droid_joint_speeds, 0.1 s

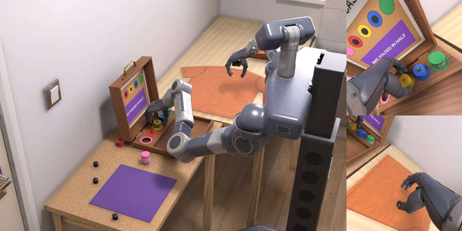R joints 96 54 -41 106 68 -104 -15, 337 -488 913, 0 0 -100, 100 0 0, 40, tips 15 19 124, 24 74 125, 6 75 125, -10 40 66, -22 39 60. L joints -12 63 -57 65 16 -86 60, 577 -107 811, 3 1 -100, -100 0 -3, 45, tips 15 -15 125, 23 -75 126, 7 -76 126, -10 -41 58, -22 -40 52. Torso joints 455. Base. Camera -211 1527 2030, 33 -77 -55, -92 -40 0

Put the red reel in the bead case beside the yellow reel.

[0.00, 0.00, 0.00, 0.01, 0.00, 0.00, 0.00, 0.58, 0.000, 0.000, 0.000, 0.000, 0.000, 0.000, 0.000, 0.000, 0.000, 0.000, 0.000, 0.000, 0.000, 0.000, 0.000, 0.12, 0.06, 0.07, 0.24, 0.05, -0.21, -0.10, 0.38, 0.000, 0.000, 0.000, 0.000, 0.000, 0.000, -0.001, 0.002, 0.009, 0.000, 0.000, 0.000, 0.011, 0.012, 0.001, 0.000, 0.000, 0.000, 0.00]
